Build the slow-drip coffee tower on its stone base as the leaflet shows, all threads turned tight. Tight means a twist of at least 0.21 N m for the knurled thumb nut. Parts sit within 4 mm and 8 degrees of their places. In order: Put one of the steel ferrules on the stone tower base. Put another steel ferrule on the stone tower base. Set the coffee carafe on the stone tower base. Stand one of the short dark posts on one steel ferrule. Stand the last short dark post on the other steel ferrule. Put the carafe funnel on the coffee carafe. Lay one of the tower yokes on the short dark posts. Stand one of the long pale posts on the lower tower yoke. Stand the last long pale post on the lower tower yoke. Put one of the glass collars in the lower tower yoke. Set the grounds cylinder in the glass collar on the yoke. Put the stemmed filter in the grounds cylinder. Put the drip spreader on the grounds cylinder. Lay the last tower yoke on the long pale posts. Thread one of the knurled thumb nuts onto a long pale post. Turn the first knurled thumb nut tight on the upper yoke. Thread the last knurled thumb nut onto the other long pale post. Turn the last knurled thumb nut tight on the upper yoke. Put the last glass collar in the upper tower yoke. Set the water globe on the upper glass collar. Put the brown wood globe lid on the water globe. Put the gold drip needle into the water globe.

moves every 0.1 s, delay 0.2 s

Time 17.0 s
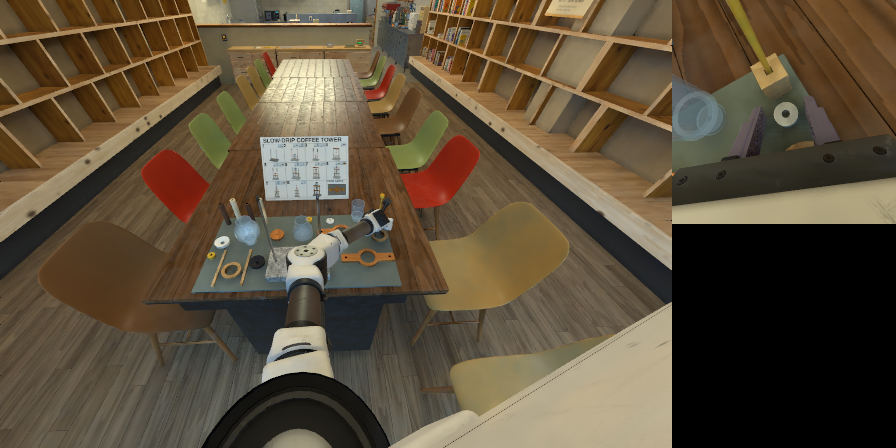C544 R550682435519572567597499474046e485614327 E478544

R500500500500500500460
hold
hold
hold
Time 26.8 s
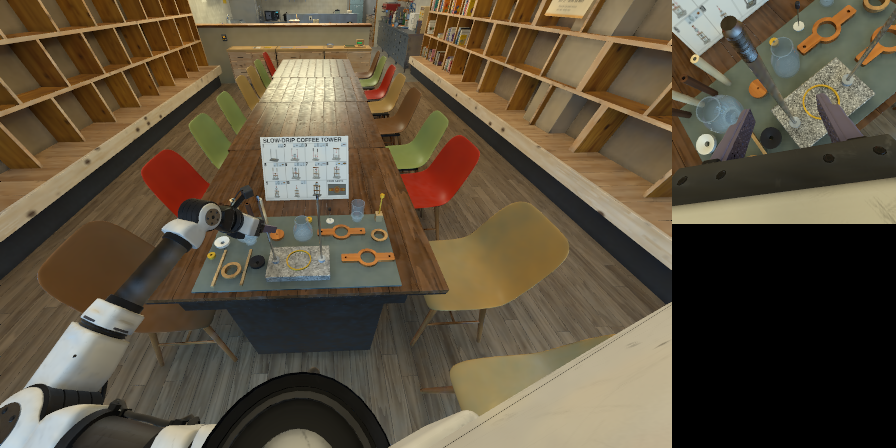C544 R446626380529574560591500458074e407598257 E478544

R518470532496488502500
R521484537495488501500
R523497541495487501500
R523511542495486501500
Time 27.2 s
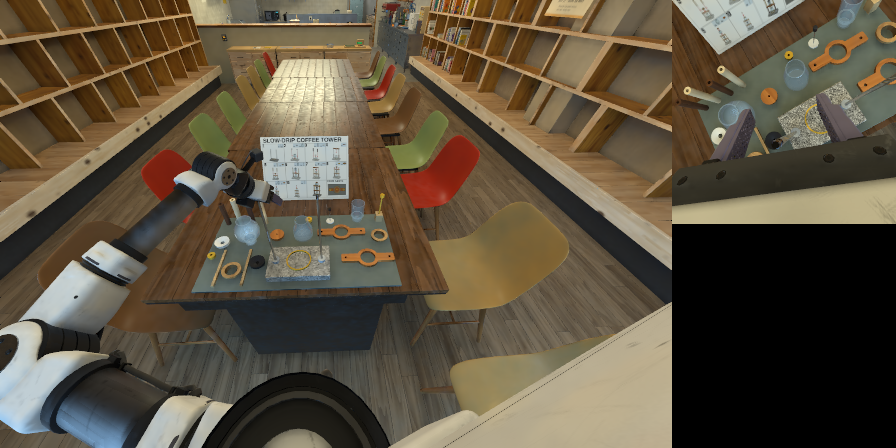C544 R452610390517579559596499473074e409581272 E478544

R521525539495486501500
R518536534494486501500
R514544529494486501500
R510549523495486500500
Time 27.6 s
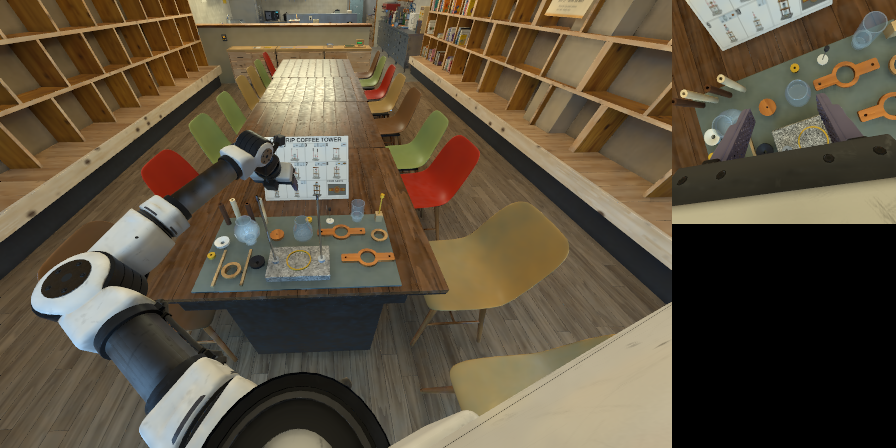C544 R461612406505584555600499492074e419575293 E478544

R507553518495487500500
R505555514495488500500
R503555512496489500500
R502549509497491499500
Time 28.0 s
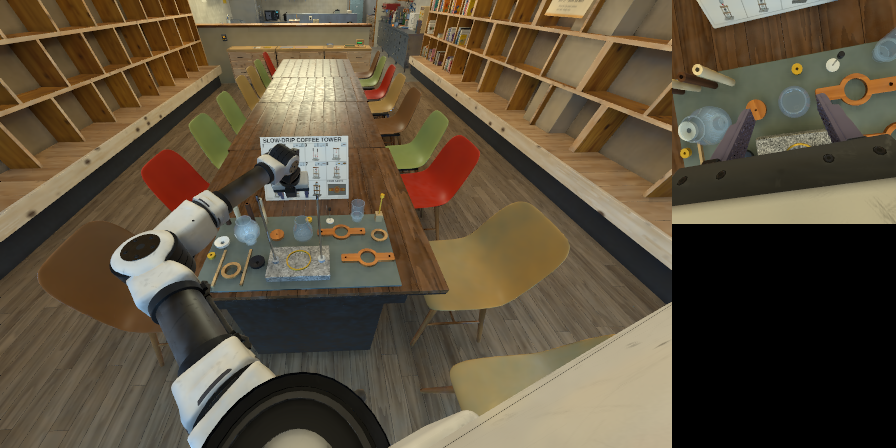C544 R466631416495588547599499512074e430581307 E478544

R501538506498494499500
R500524503499496500500
hold
R500502500
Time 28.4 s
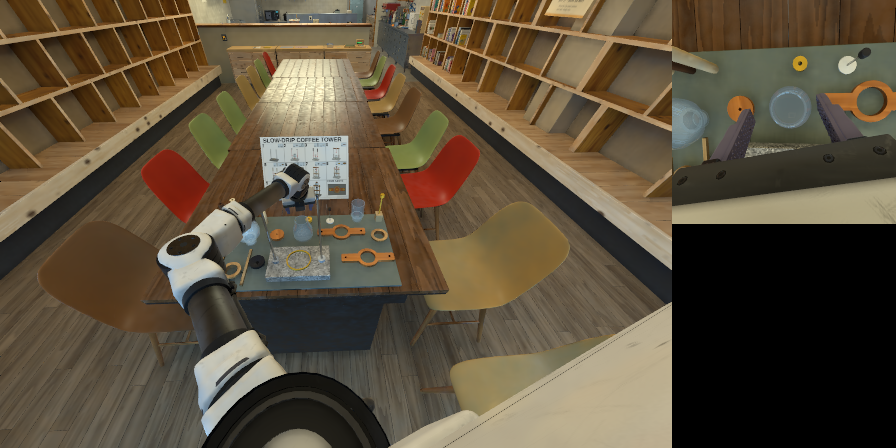C544 R468651421490590542597499525074e437589313 E478544

hold
hold
R500508500
R500516499
R501521499
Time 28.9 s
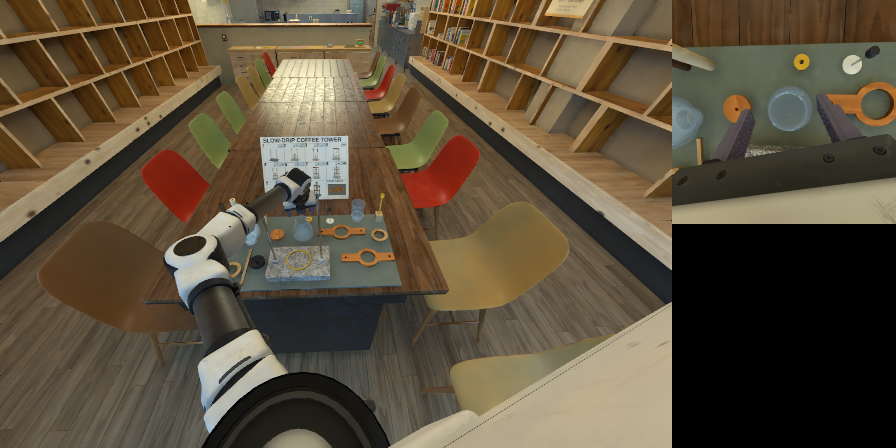C544 R467653421489590541596500526074e438590313 E478544

R501520500
R500517500
R500513500
R500507500
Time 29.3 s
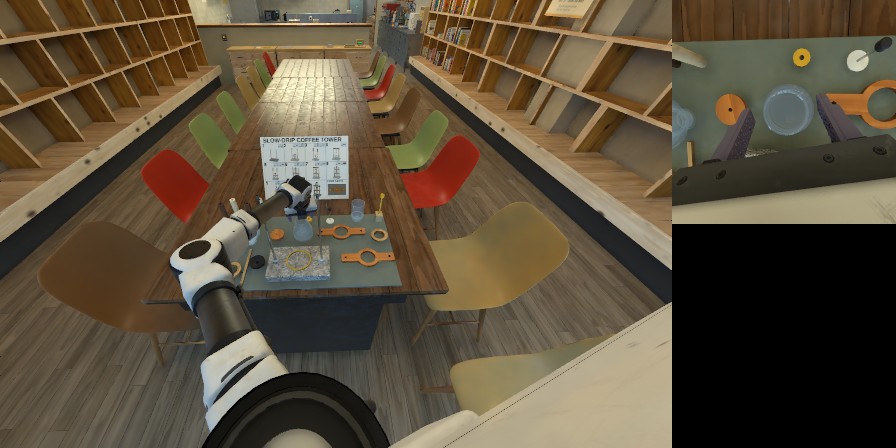C544 R468661421489590541596500526074e439594313 E478544

hold
hold
R500500500499500500460
R500500500499500500460
R500500500500500500460
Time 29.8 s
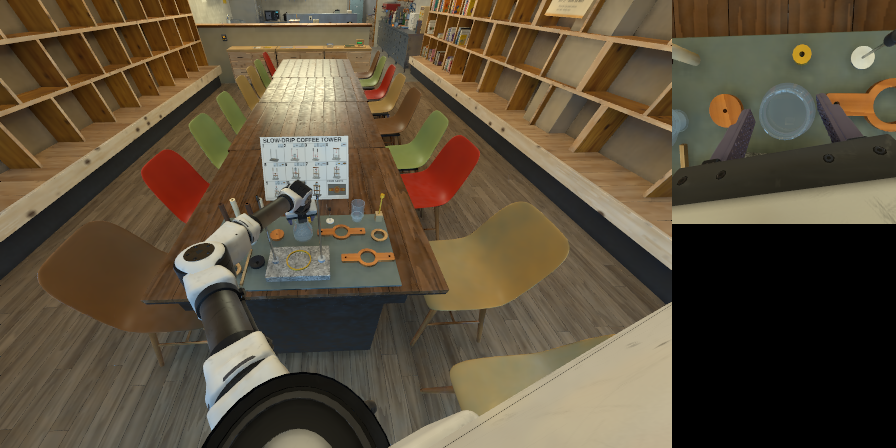C544 R468664421489590541596500526074e440596314 E478544

hold
hold
R500500500500500500460
R500500500500500500490
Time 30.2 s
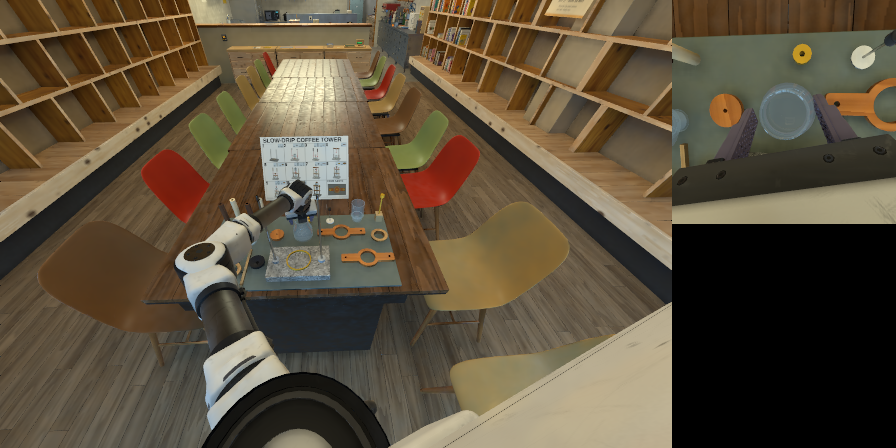C544 R468664421489591541597500526060e440596314 E478544

R500500500500500500490
R500494500500500500490
R500483500
R499468498
R499455495
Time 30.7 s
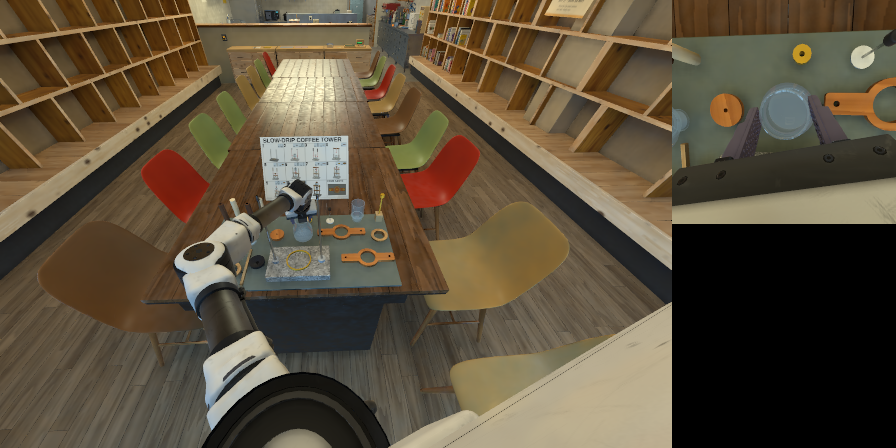C544 R468663420489591541597500526056e440595314 E478544

R499447490
R500445486
R499447480500502500500
R499449475500507499500
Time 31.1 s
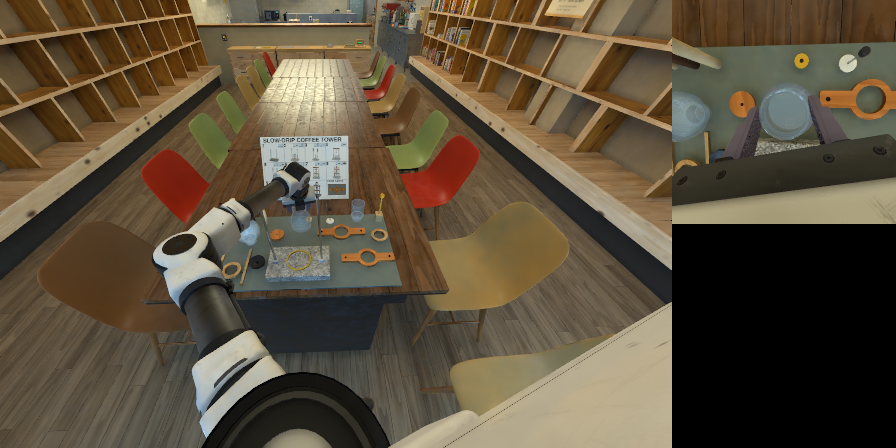C544 R467644418489590541597500526056e436587312 E478544

R499454469499511499500
R501461462499513500500
R503472454500515500500e473492465
R505485448500516500500
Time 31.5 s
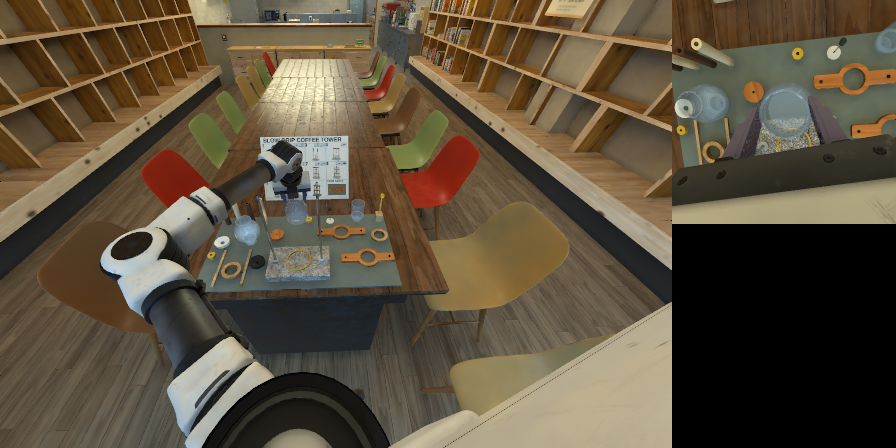C544 R467625407494591542599499516056e428577304 E478544

R505500448499516500500
R504513453499516500500
R501527461499516499500
R498540468500516499500
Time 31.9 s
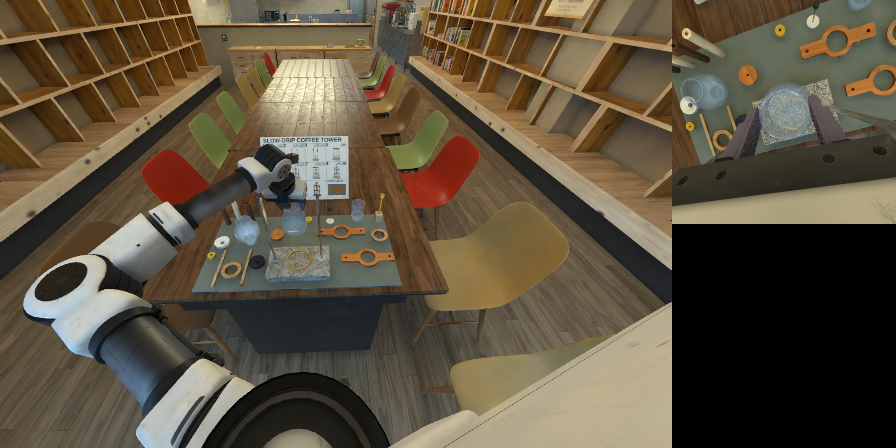C544 R469620387502590543600500494056e417575289 E478544

R494549476500515500500
R492553484500514500500
R492548490499512500500
R493538495499509500500
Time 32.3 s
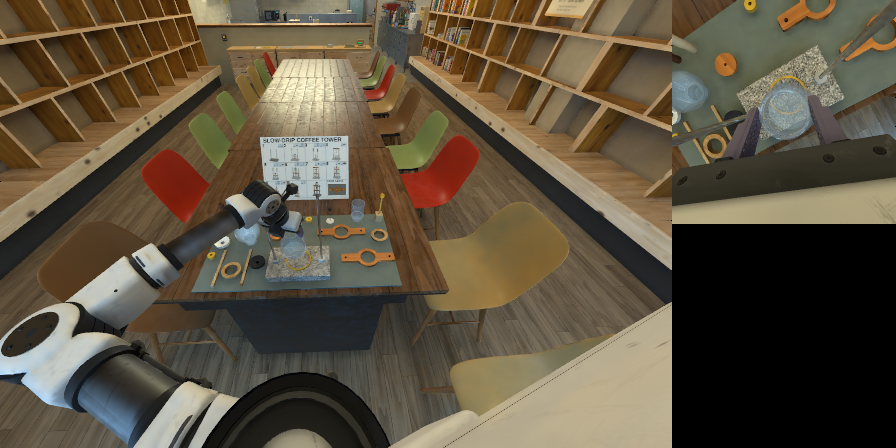C544 R467637375512590541596500473056e411585276 E478544

R496524497500505500500
R499511499
hold
R500499500500500500500
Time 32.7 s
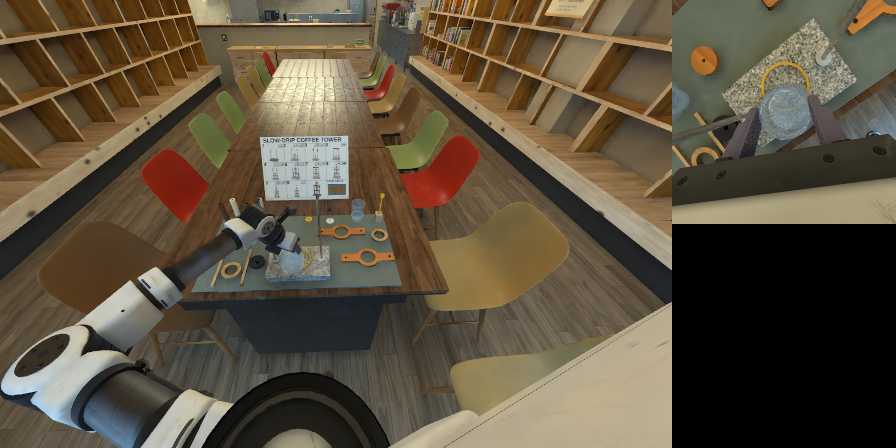C544 R465651373516591539593500462056e410593271 E478544

hold
R501500503
R503501509
R506501515
R507502517
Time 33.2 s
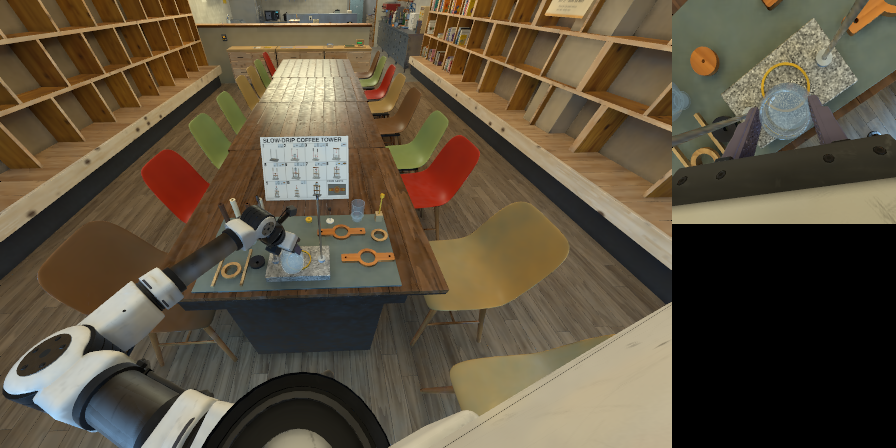C544 R465651374516591539593500462056e410594271 E478544

R506503516
R505504514
R504504510
R502505505
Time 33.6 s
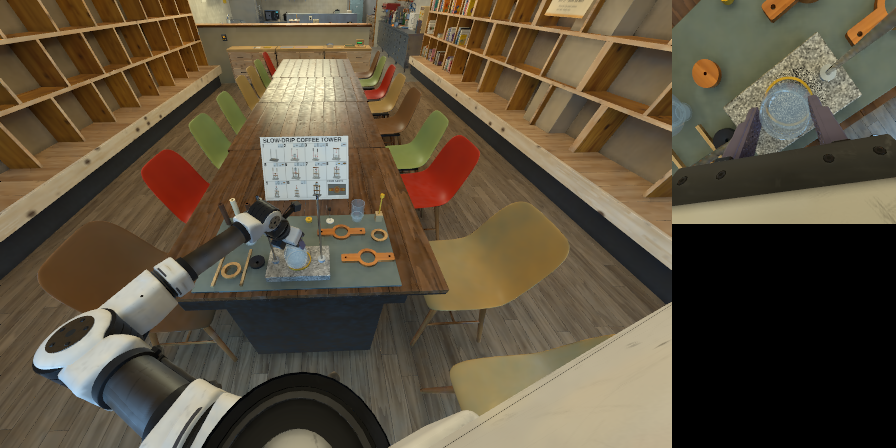C544 R467652380516591539592500462056e413594278 E478544

R501505501
R500505499
R500505499
R499505499
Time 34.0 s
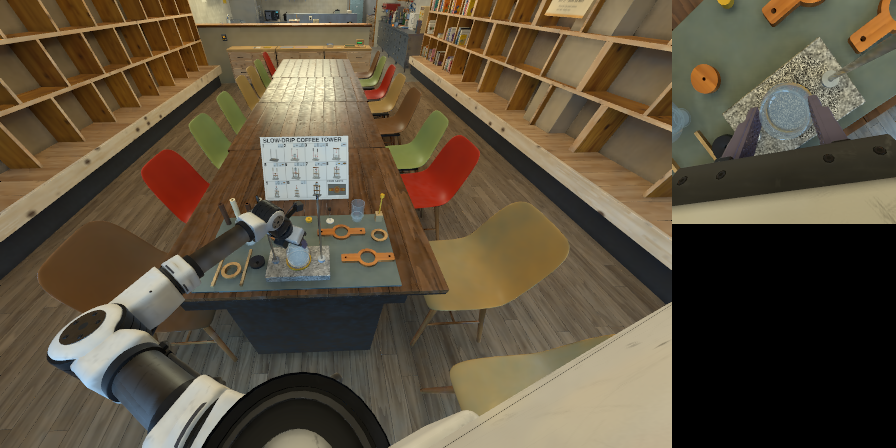C544 R468655383516591539593500462056e414596280 E478544

R499504500
hold
hold
R500500500500500500511
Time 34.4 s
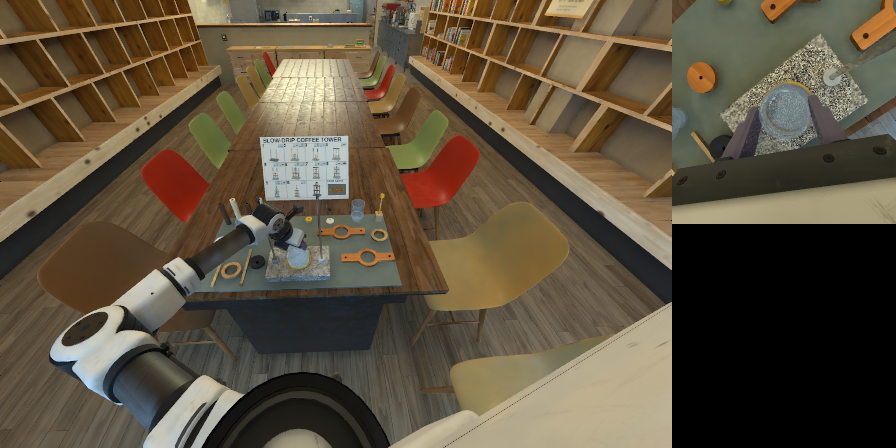C544 R468657382516591539593500462056e414597280 E478544

hold
hold
hold
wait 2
R500499500
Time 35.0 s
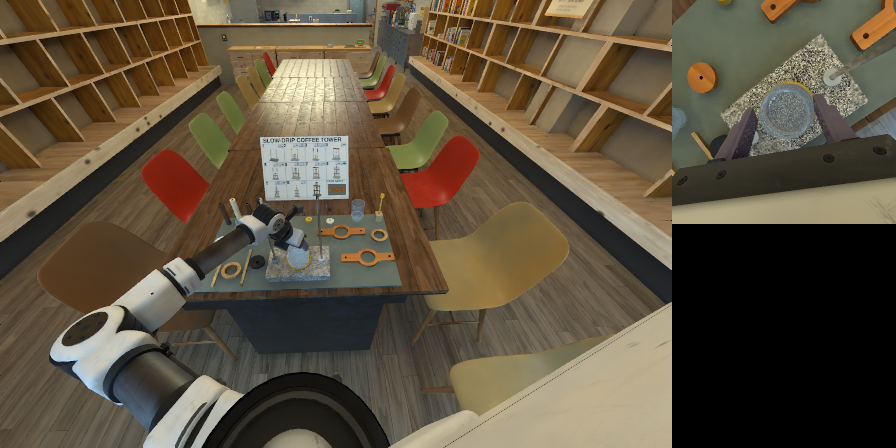C544 R468657382516591539593500462067e414597280 E478544

R500490500
R500480499
R501474493
R502475484
R504481474
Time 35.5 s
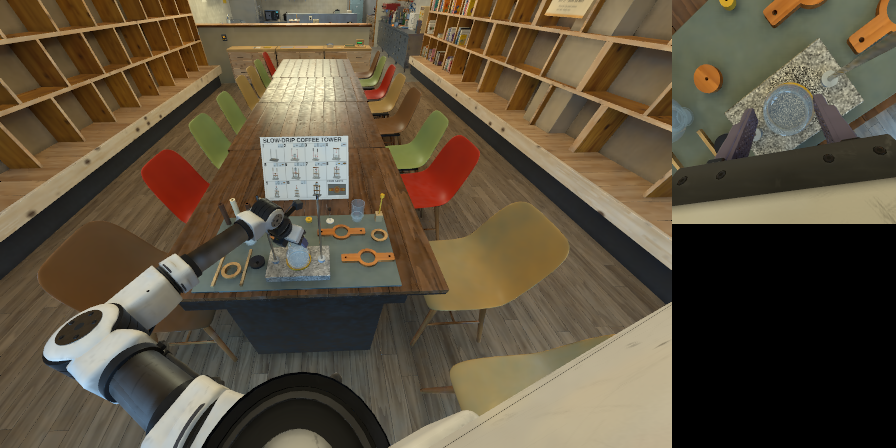C544 R468651382516590539593500462067e414595280 E478544

R506490466e491498476
R509503460e492505473
R511513459e493509472
R510517466
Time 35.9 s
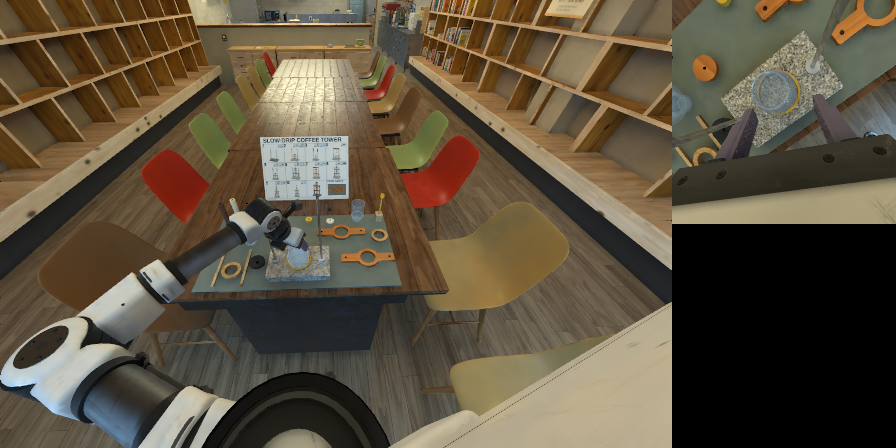C544 R470645371516590540593500462067e410591273 E478544

R507515477
R503510488
hold
hold
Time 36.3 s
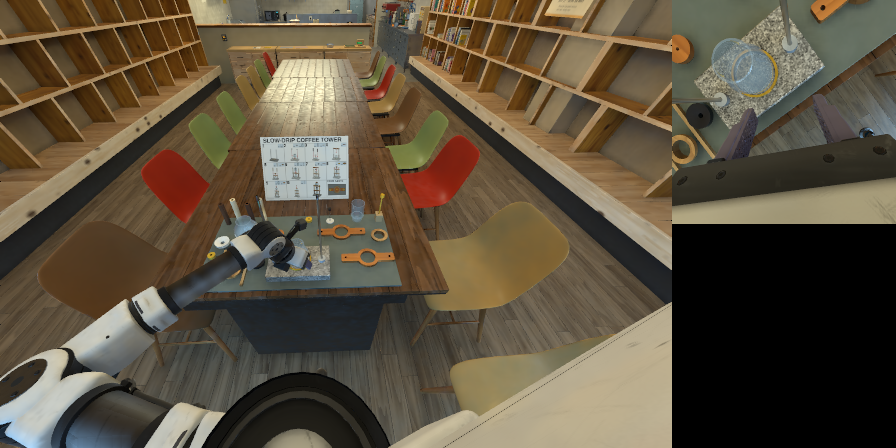C544 R473651358516590540593500462067e408594264 E478544

hold
E506500
E525502
E554504
E587506
E618508
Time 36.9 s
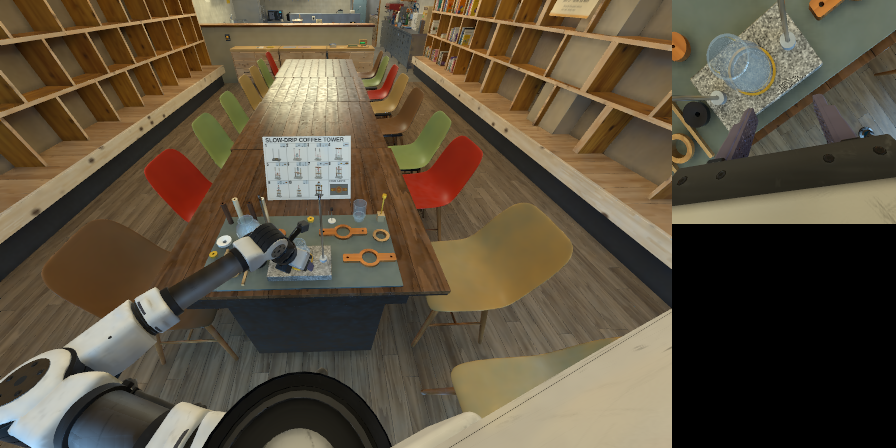C544 R476651359517591539592500460067e409595265 E480544

E643509
E659511
E665511
E661511
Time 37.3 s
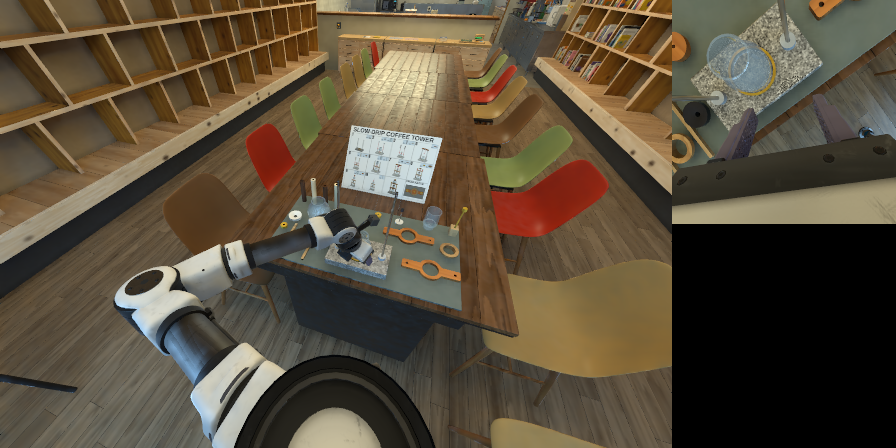C546 R531651358531591529567500426067e432594300 E504546

E648510
E626508
E596506
E560504
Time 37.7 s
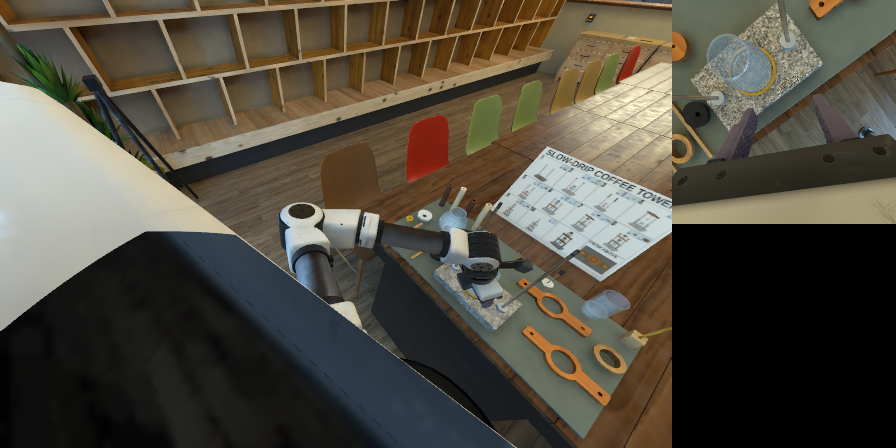C549 R606650312542591503507500400067e492593328 E542549

hold
hold
hold
hold
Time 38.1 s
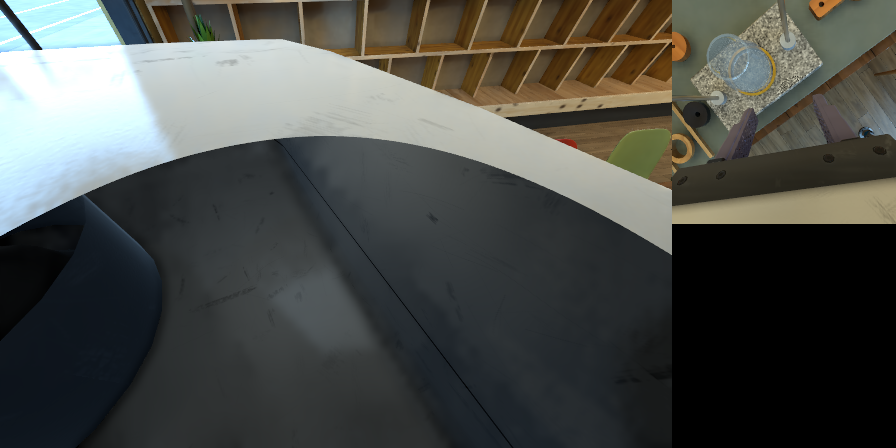C550 R627649274541591489474500403067e525593326 E561550

hold
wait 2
E490500
E469499
E439497
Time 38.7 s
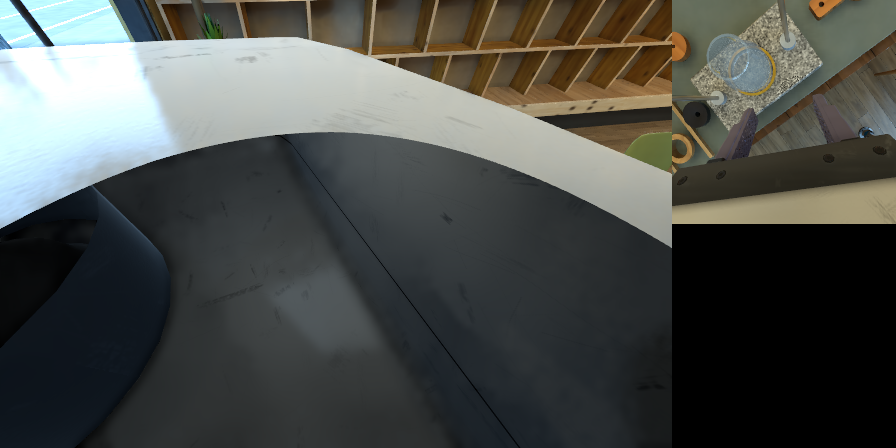C550 R628649272541591489473500404067e526593326 E562550

E407496
E378495
E355494
E338493
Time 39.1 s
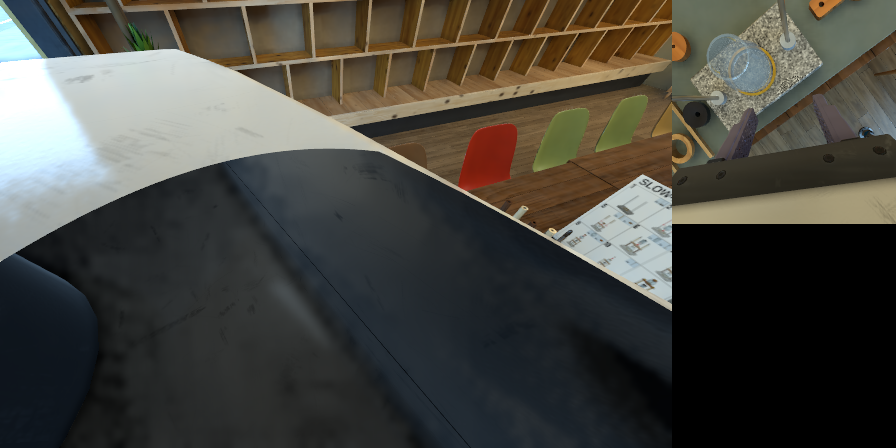C549 R613650302542591499498500400067e501593329 E547549

E330493
E330493
E340494
E357494
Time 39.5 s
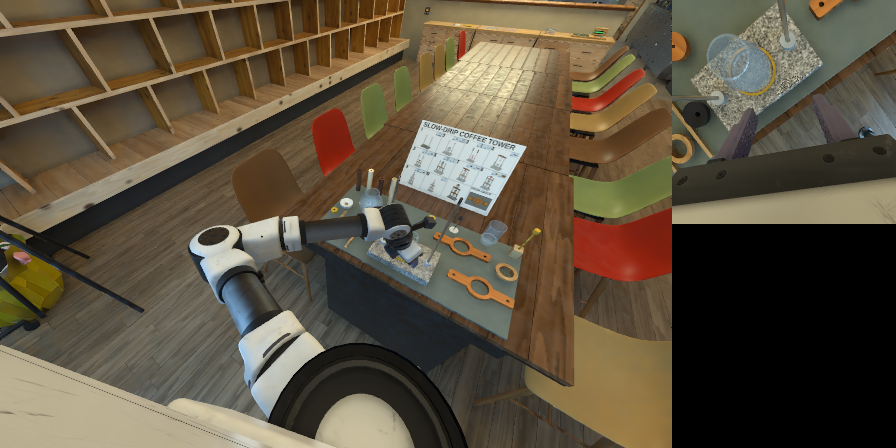C548 R544650355534591525560500420067e440594307 E510548

E381495
E412496
E446498
hold
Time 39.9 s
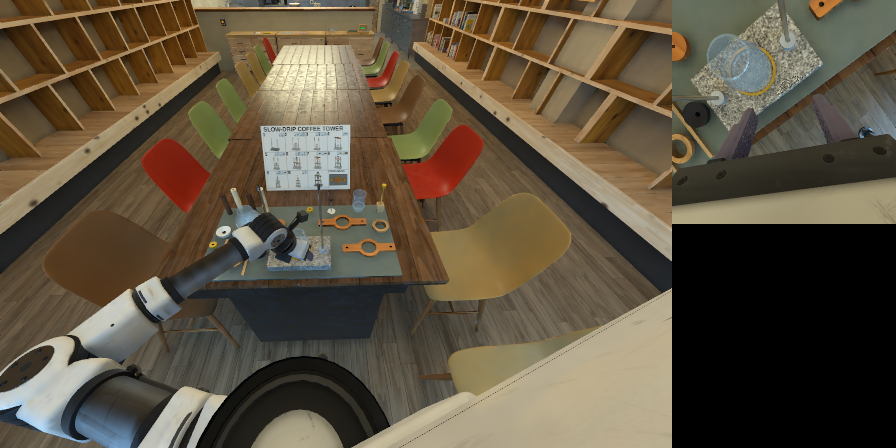C546 R467651357514591540594500466067e407594259 E476546

hold
hold
hold
hold
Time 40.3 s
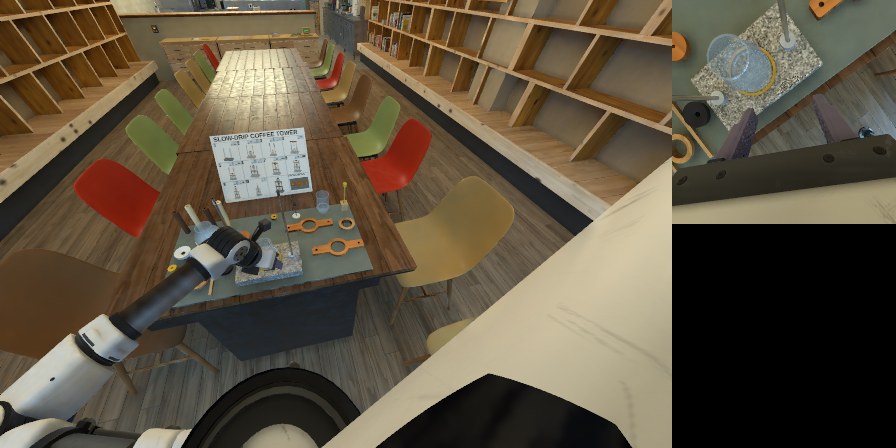C546 R450651351509591541598500479067e403594246 E468546

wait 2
B502503500
B506508500
B511516500
B516523500
B520529501
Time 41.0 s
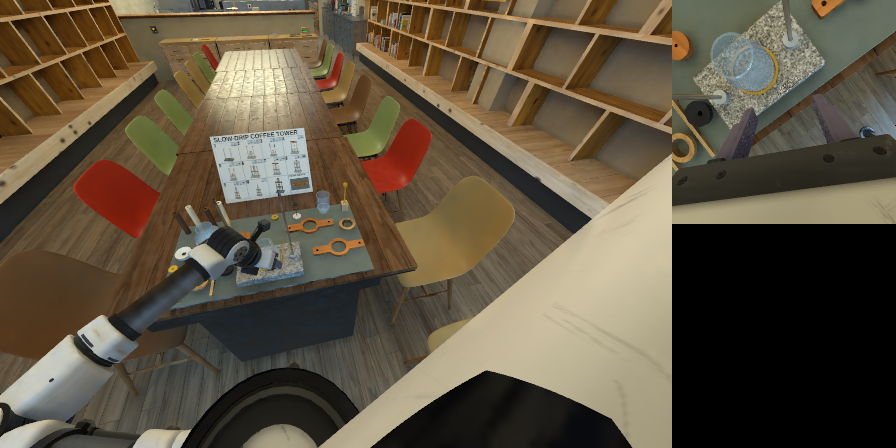C546 R450651351508591542598500479067e404594246 E468546

B524533501
B527537501
B529540500
B530543500
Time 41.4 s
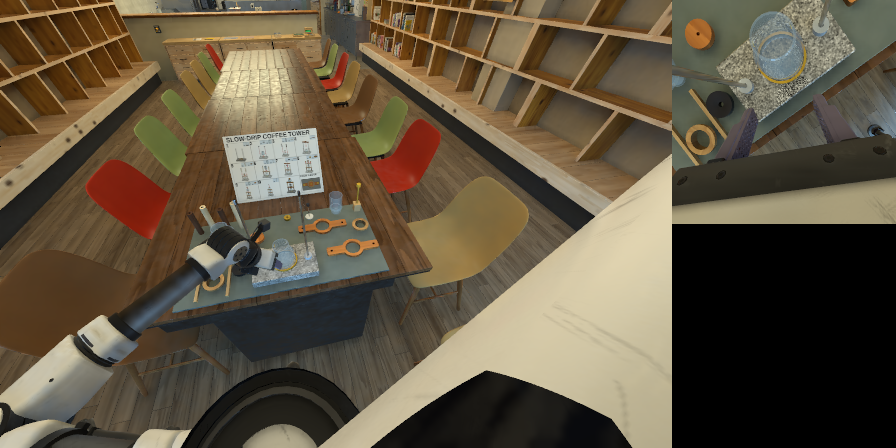C546 R450651351509591542598500479067e405594246 E468546

B531544501
B531543501
B529541501
B527538500
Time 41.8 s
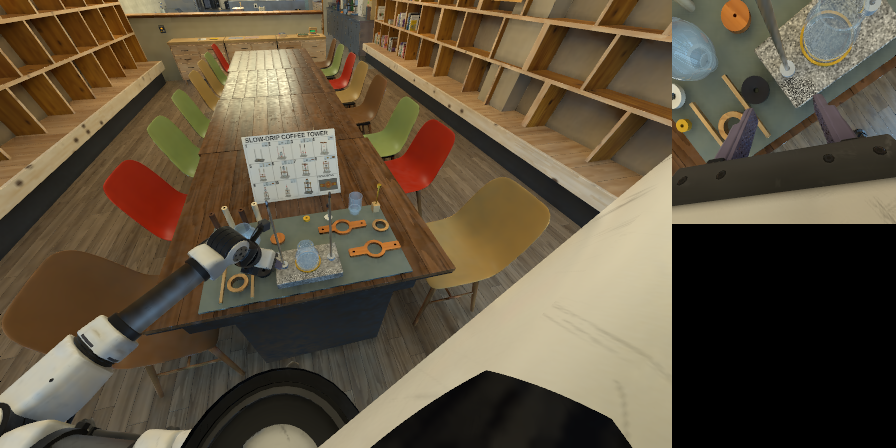C546 R450651351509591542598500479067e406594246 E468546

B525534500
B521530500
B517524501
B513518501
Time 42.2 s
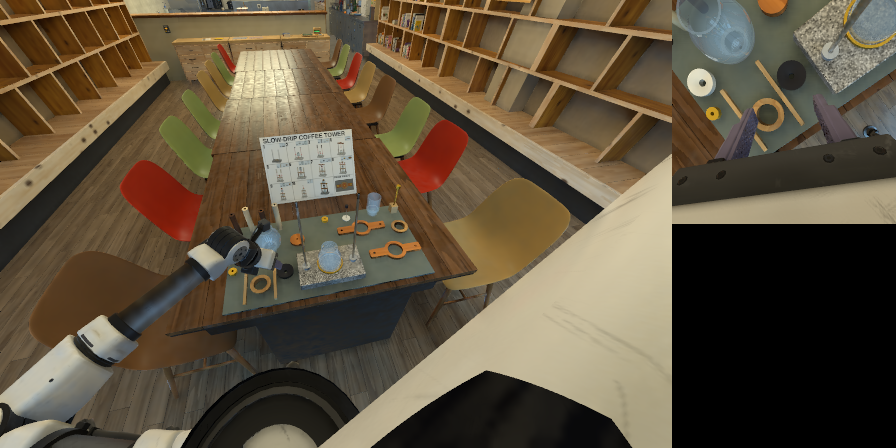C546 R450651351509591542598500479067e405594246 E468546

B508511500
hold
hold
R500498501500500500473 B500500500
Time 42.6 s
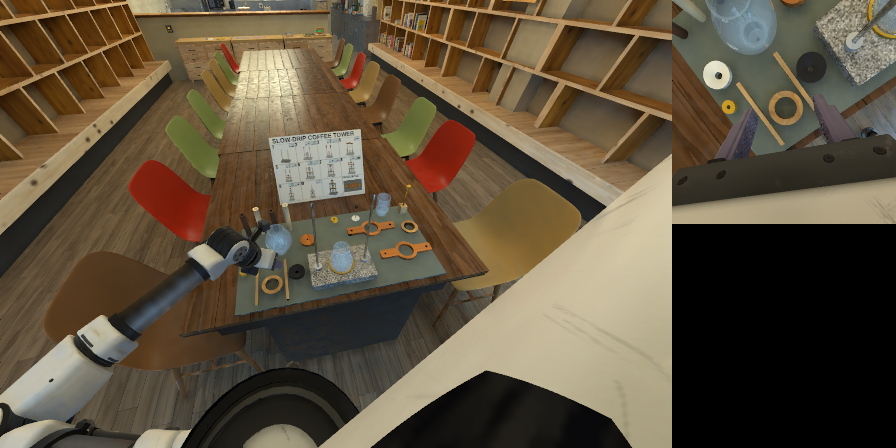C546 R450651351509591541598500479067e404594246 E468546

R494495511501501500500
R486491522503502500500
R478490535505504499500
R473492544507505499500
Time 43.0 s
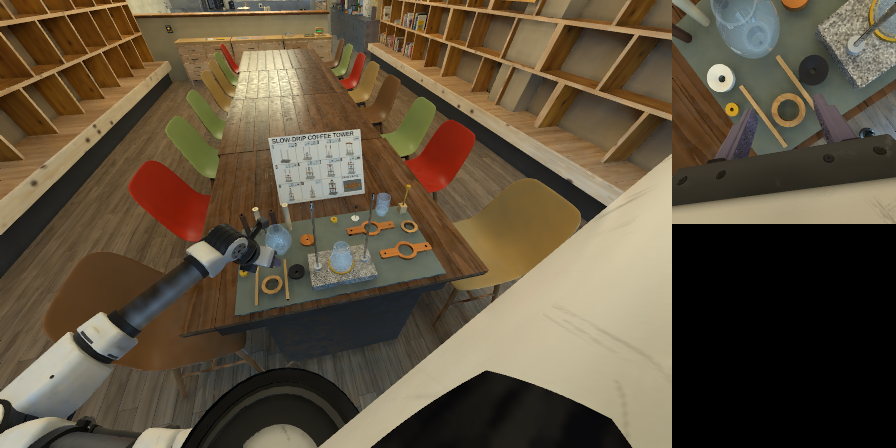C546 R449649354509590542598500478060e403594247 E468546

R471495549508506498500
R470496550508507497500
R470496550509507497500
R470496550509507497500
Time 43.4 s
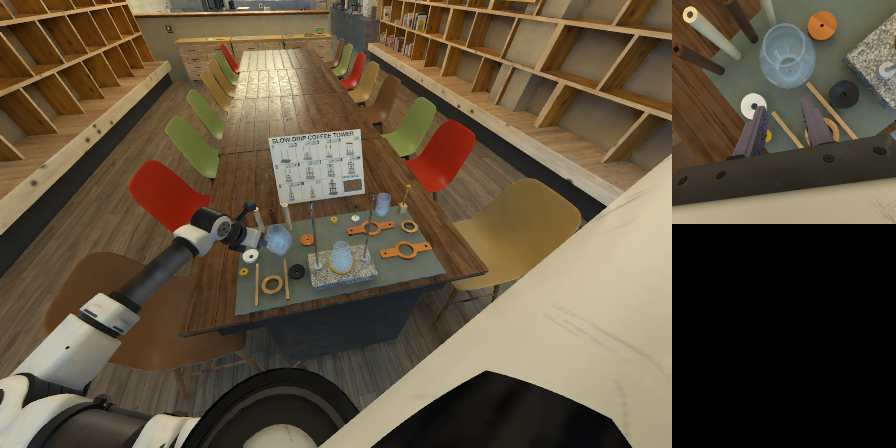C546 R438646372515586549596500471040e404595254 E468546

R470498549509507497500
R469499549508507497500
R469501548508506498500
R469501546507505498500
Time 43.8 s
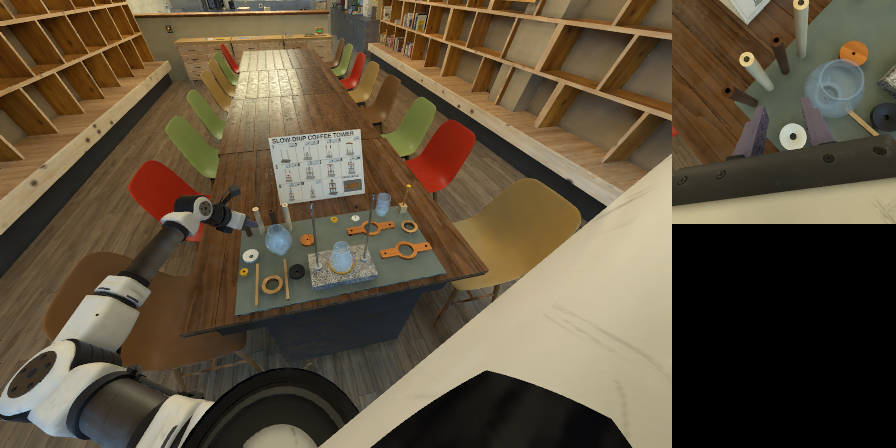C546 R426645392525578557592499461040e407599266 E468546

R474502538506504498500
R481502527504503499500
R490502514
R496500505501500500500
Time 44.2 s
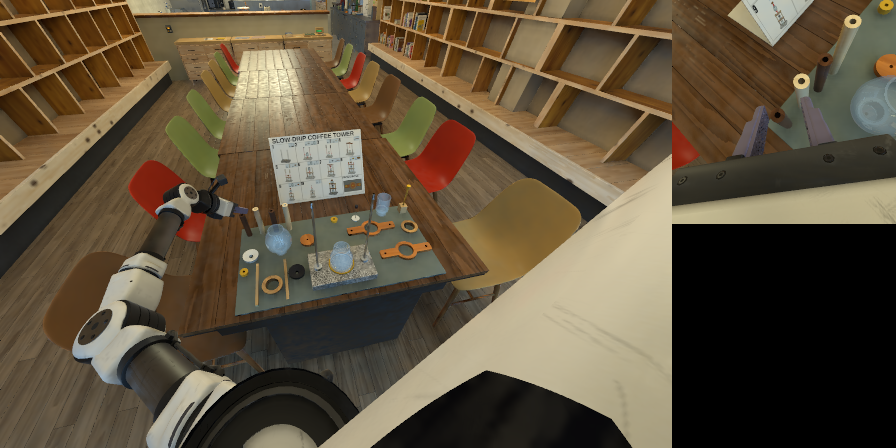C546 R415646409532572561589499454040e414602282 E468546

R499500501
hold
R500502500
R500512500
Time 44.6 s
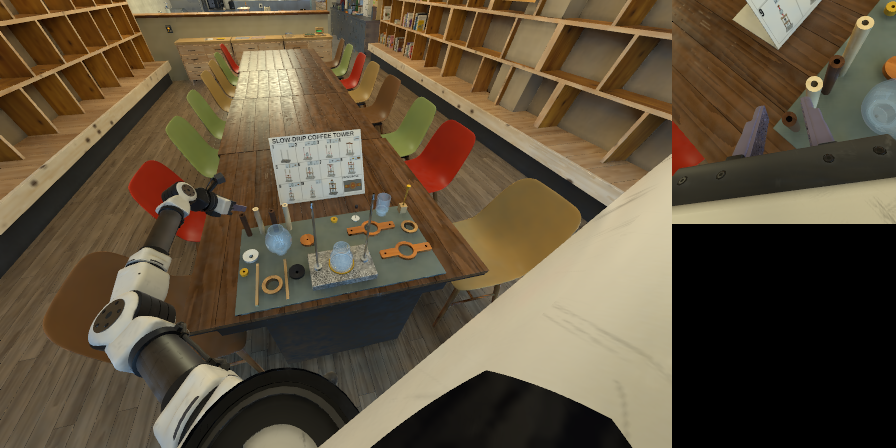C546 R413646411533572562589500454040e417602287 E468546

R500522500
R500528500
R500527500
R500524500
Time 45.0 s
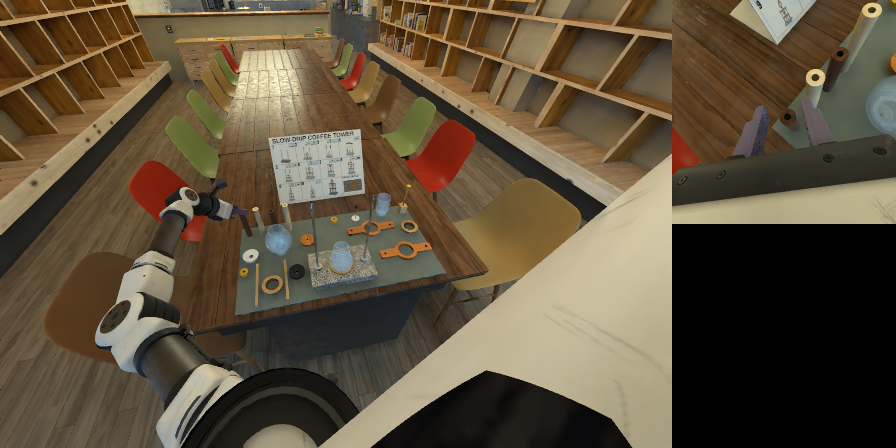C546 R413652411532572562589500454040e417604287 E468546

R500519500
R500511500
hold
hold
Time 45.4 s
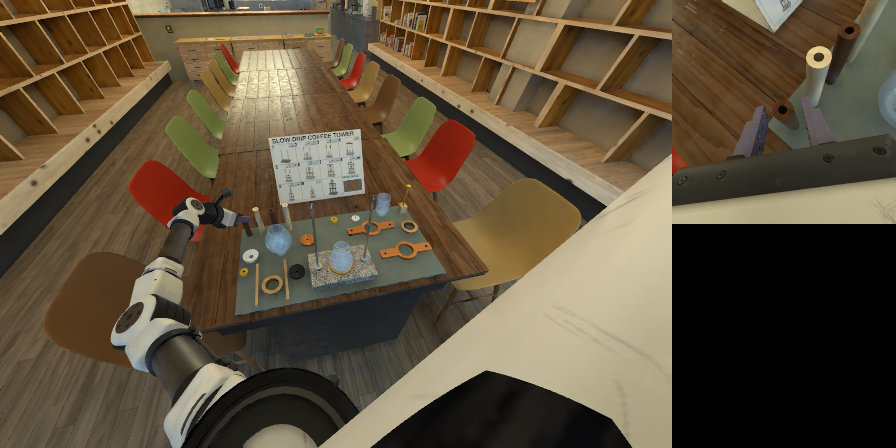C546 R413661411533572562589500454040e420609288 E468546

R499500500500500500460
hold
R500500500
hold
hold
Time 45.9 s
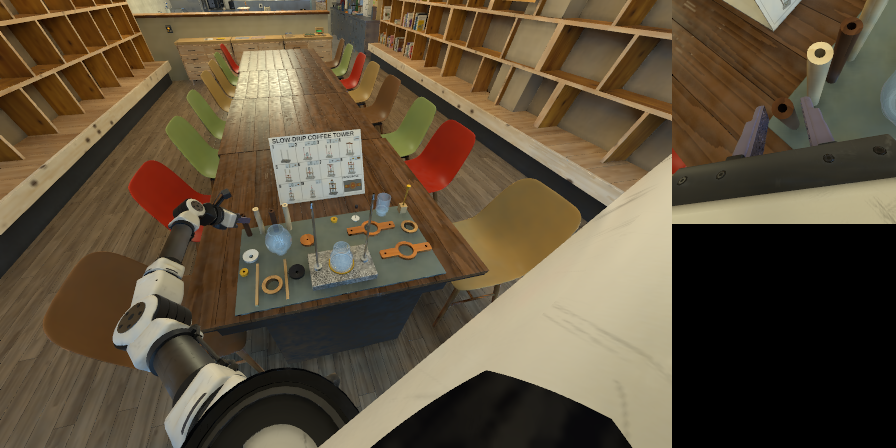C546 R413661411532572562589500454040e420609288 E468546

hold
R500498500
R500489500
R500479499
